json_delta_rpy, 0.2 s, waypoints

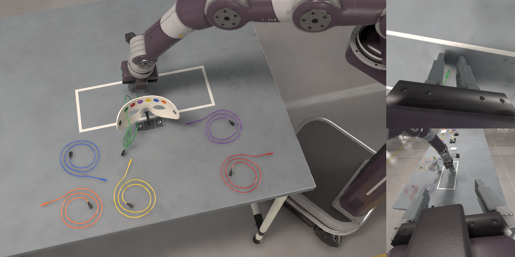R 337 5 369, 40 86 -31, 91 -40 8, 94. L 563 469 20, 30 1 -95, -58 -79 -19, 27. Camera -19 843 1001, 32 -34 -88, -74 -67 -1

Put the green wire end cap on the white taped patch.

{"right": {"position": {"x": -0.1, "y": 0.0, "z": 0.0}, "rotation": {"roll": 0.1, "pitch": -0.1, "yaw": 0.0}}, "left": {"position": {"x": 1.6, "y": -1.4, "z": 14.7}, "grip": 0.33}}
